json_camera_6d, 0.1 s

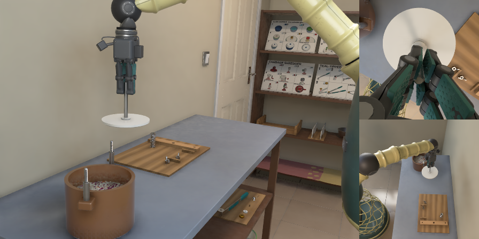R -162 -94 1056, -4 97 25, 15 -24 96, 5. Base. Camera 484, 4 -97 -24
{"arm": {"position": [-0.162, -0.094, 1.056], "rotation": [-0.988, -0.079, 0.134, 0.149, -0.238, 0.960], "gripper": 0.005}, "base": [0.000, 0.000, 0.000]}

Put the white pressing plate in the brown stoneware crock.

{"arm": {"position": [-0.166, -0.097, 1.004], "rotation": [-0.990, -0.076, 0.122, 0.137, -0.238, 0.962], "gripper": 0.000}, "base": [0.000, 0.000, 0.000]}
